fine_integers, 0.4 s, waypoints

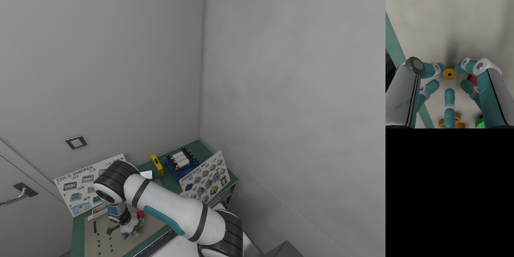R 440 293 47, -3 -6 -100, 50 -87 4, 38, tips 0 -27 146, 26 -9 147, 16 22 147, -16 21 146, -25 -8 147. Base. Camera 15 142 1033, 67 -44 -60, -55 -83 0
43993,29297,4679,29845,7926,-618,3770,0,-2711,14620,2599,-854,14655,1579,2185,14676,-1560,2141,14633,-2521,-803,14659,0,0,0

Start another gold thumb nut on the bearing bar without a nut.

43970,29165,2569,29779,7910,-738,3746,0,-2673,14618,2613,-848,14651,1579,2170,14680,-1566,2132,14626,-2548,-822,14669,-4,11,-2
